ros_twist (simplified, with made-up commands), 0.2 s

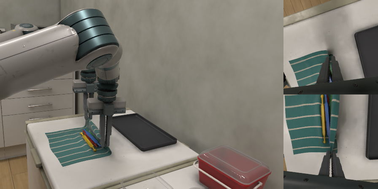R 585 109 54, 0 0 -100, 100 0 0, 6. L 565 350 63, 1 0 -100, 100 3 1, 7. Base. Camera 385 -694 483, 36 89 -28, 93 -36 8

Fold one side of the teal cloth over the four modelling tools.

right_twist: {linear: {x: -0.049, y: -0.010, z: -0.001}, angular: {x: 0.01, y: 0.00, z: 0.42}}
right_gripper: {position: 0.006}
left_twist: {linear: {x: -0.108, y: -0.009, z: -0.011}, angular: {x: -0.02, y: 0.02, z: 0.43}}
left_gripper: {position: 0.006}
cmd_vel: {linear: {x: 0.000, y: 0.000}, angular: {z: 0.00}}
